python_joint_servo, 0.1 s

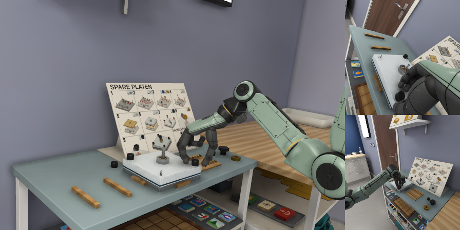R joints 12 -1 119 28 -89 -43, 517 24 64, 5 1 -100, 79 61 5, 39, tips 20 27 148, 30 86 150, 8 86 150, -13 48 79. Torso joints 674. Base. Camera -92 691 377, 73 -66 -19, -65 -75 9
arm.servo_j([0.201, -0.023, 2.084, 0.493, -1.553, -0.743])
arm.gripper.move(0.039)
arm.move_thumb(0.020, 0.027, 0.148)
arm.move_index(0.030, 0.086, 0.150)
arm.move_middle(0.008, 0.086, 0.150)
arm.move_ring(-0.013, 0.048, 0.079)
torso.move(0.674)
base.move(0.000, 0.000, 0.000)

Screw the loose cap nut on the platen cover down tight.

arm.servo_j([0.243, 0.065, 1.985, 0.640, -1.714, -1.054])
arm.gripper.move(0.033)
arm.move_thumb(0.020, 0.031, 0.148)
arm.move_index(0.030, 0.082, 0.150)
arm.move_middle(0.008, 0.081, 0.150)
